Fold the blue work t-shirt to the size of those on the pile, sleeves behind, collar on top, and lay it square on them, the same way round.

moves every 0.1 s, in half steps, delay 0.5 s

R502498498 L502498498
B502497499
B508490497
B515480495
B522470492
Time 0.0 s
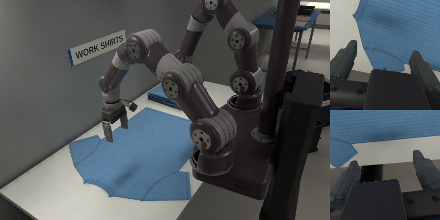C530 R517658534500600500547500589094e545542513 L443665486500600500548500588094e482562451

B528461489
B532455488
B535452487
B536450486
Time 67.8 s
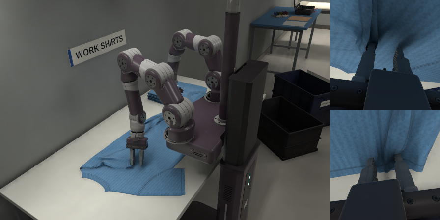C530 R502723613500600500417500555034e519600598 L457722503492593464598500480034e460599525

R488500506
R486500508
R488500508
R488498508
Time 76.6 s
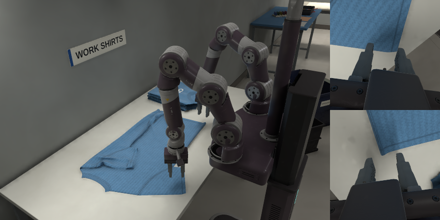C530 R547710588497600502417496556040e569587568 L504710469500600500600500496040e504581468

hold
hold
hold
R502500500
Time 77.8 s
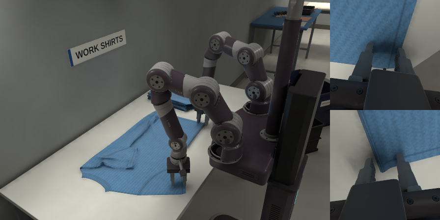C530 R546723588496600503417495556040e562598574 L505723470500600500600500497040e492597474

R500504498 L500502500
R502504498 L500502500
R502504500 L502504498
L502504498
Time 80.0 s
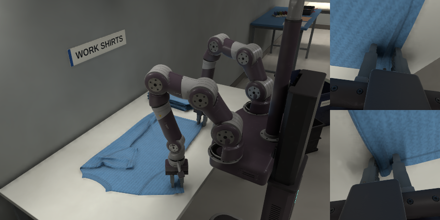C530 R545725589495600503417494555028e561601575 L504725470500600500600500497026e491600474

R498504502 L498502500500500502497
R498502500500500500497 L496502500
L496504500500500500497
R500504500498500498497
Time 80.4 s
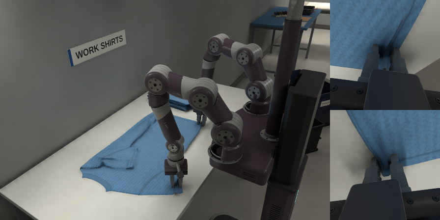C530 R544725589495600503417494555021e561601575 L503725470501600500600499497020e490599474

L498502500500500500497
R500502500500500500497 L496502500
R498502502 L496504500500500500497
R498504500500500500497
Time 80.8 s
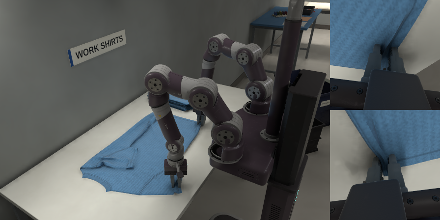C530 R544725590495600504417494555015e561601575 L502725470500600500600500497015e490599474

R500504500 L498502500500500500497
R500504500
R498502500 L498504498
R498502502 L498504498
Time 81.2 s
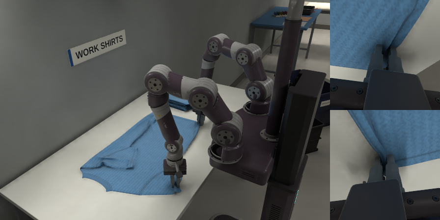C530 R544725590495600503417494555009e560601575 L502725470501600500600499497009e490599474

R498504502 L498502500
L496502500
R498502502
R496502502 L498504500
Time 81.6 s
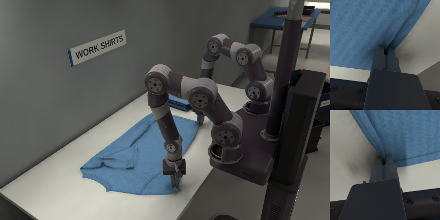C530 R543725590495600503417494555005e560601575 L501725470501600500600499497005e490599474

hold
L498504500500500502500
hold
R500504500 L500502500
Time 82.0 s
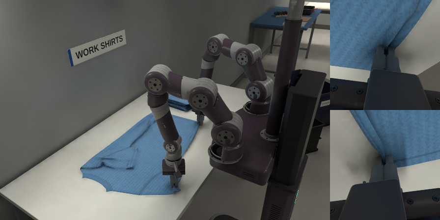C530 R543725590495600503417494555005e560601575 L501725470501600500600499497005e490599473

hold
hold
R500502500 L500494500500502500500
R500500500498500498500 L500486500500504500500
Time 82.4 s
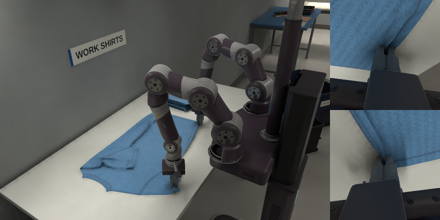C530 R542725591495600503417494555005e560601575 L500725470500600500600500497005e490599473

R500496500 L500478500500506500500
R500494500 L498472500500506500500
R502492500498500498500 L498468500500508500500
R502490500 L496466502500508500500
R500490500498500498500 L492464506500510500500e534464494
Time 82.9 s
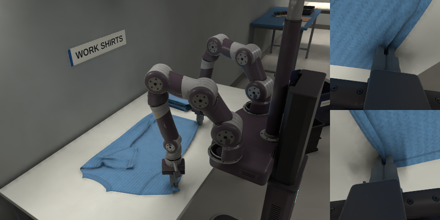C530 R542725591496600503417495555005e560601575 L500724470500600500600500496005e491598473

R498488502498500496500 L492462506500510500500e536464494
R496488502 L488460508500510500500e536464494
R496488500498500498500 L484458512502512500500e536466494
R496488502498500496500 L480458514500512500500e538468493
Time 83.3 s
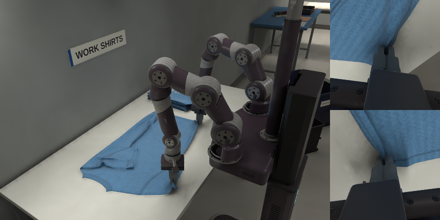C530 R542724591497600502417496555005e560601575 L500719470500600500600500492005e495592472

R496488504498500496500 L478456514500512500500e538470491
R494488504496500496500 L474456516500514500500e534474494
R494486504496500496500 L470458520500514500500e526478498
R492488504498500496500 L466460524500514500500e518482500
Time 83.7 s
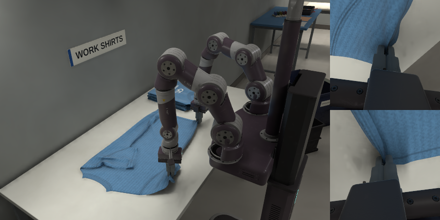C530 R541722591499600500417499555005e560599575 L497709473500600500599500483005e503584471

R492490504498500496500 L462462526500514500500e510490502
R490488504496500496500 L458466527500514500500e506494502
R490488506 L456468529502514500500
R490490506498500496500 L454470531502514500500
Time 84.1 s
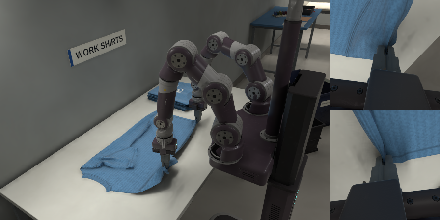C530 R540719592502600498417503555005e560599574 L492701476500600500597500474005e511577469

R490490506498500496500 L452474533500514500500
R488492506496500496500 L450480535500516500500
R488494508496500496500 L450484535500516500500
R488494508498500496500 L450490535502514500500
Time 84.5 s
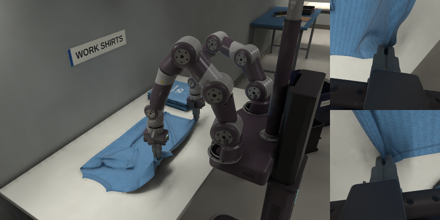C530 R538716594506600496417507555005e559598574 L482691482500600499593500463005e514574470

R488496506498500496500 L450494533502514502500
R490496506496498496500 L450498533500514502500
R490498506496500496500 L452502533500514500500
R488498508498500496500 L454506533502514500500
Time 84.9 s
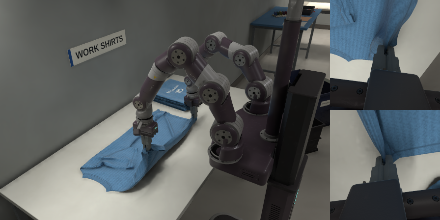C530 R535715595508599494417510555005e557599575 L473687489500600499589499453005e512575472

R490500506498500496500 L454510531502514502500
R490500504498500496500 L458514529502512502500
R492502504498500496500 L462516526500512502500
R494502504 L464518524500512502500
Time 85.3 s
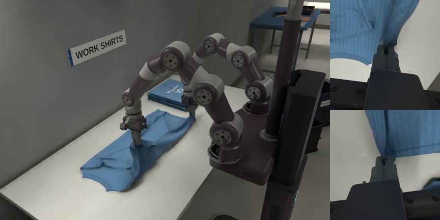C530 R532714597512599491417515554005e556601576 L460685498501600499582499443005e506579476

R492502504498500498500 L468522522502512502500
R494502504498500498500 L472522518502512502500
R494504504498500498500 L474522516500510500500
R496504502498500498500 L478522516500508500500
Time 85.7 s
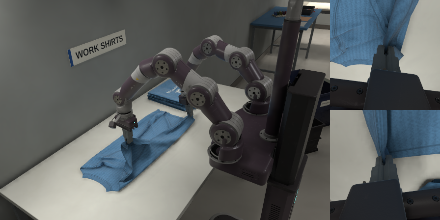C530 R529714599516598490418519554005e553603577 L450688504501600500576499435005e499586480

R496504502498500496500 L480522514502508502500
R498502502 L484520510502508502500
R498502502498500498500 L486520508500508502500
R498502500 L490516506500506502500
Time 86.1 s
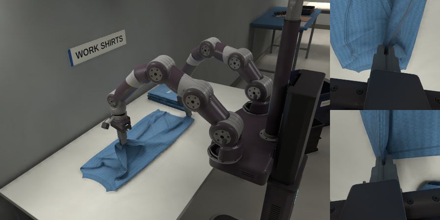C530 R528715600518598488418521554005e552606578 L442693509501600500569499428005e493594484

R500502500 L492512506500506500500
L496506502
L500502500
hold
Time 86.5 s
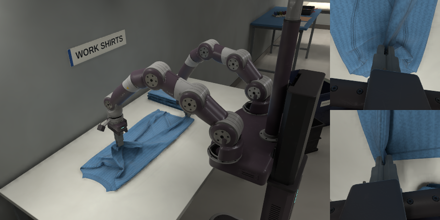C530 R527716601520597487419524554005e550609579 L438698512501600500565500424005e489601486

hold
hold
hold
hold
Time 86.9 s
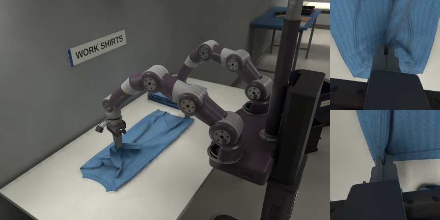C530 R526717601520597486419525553005e550610579 L436701514501600500562499422005e487605488

hold
R500500500 L498502500500502500500
R498502502500500498500 L494508504500504500500
R496502502 L490514506502506502500
R496502502 L488516508502508502500
R496504502 L488520508500508500500
R496504502498500500500 L488522508500508500500
R496506502498500498500 L490524508500510500500
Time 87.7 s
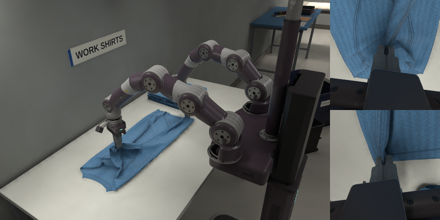C530 R526717601520597486419525553005e550610579 L436701514500600500562499421005e487605488

R498506502 L490526508500510502500
R498506502 L490528508500510502500
R498504500 L492526506502510502500
R500504500500500498500 L494524504502510500500
